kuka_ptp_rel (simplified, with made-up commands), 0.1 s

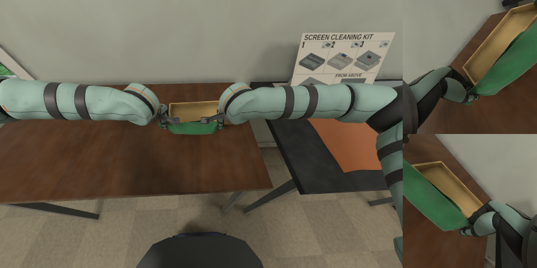R joints 98 55 -78 117 84 -97 119, 537 -83 82, 0 0 -100, 100 -1 0, 0, tips 13 29 106, 17 42 105, 4 40 106. L joints 104 61 -87 120 81 -86 115, 539 116 82, 0 0 -100, -100 1 0, 0, tips 13 -31 105, 18 -44 106, 3 -43 106. Torso joints 152. Base. Head -2 38. Camera 209 -2 455, 61 -2 -79, -3 -100 1

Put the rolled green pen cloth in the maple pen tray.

R: PTP_REL {A1 -0.06, A2 -0.02, A3 0.01, A4 -0.11, A5 -0.04, A6 0.08, A7 -0.12}
L: PTP_REL {A1 -0.03, A2 -0.06, A3 0.00, A4 -0.13, A5 0.00, A6 0.05, A7 -0.09}
L: GRIP(0.0)
SET_base({forward 0.4, left -2.3, turn_left 0.00})
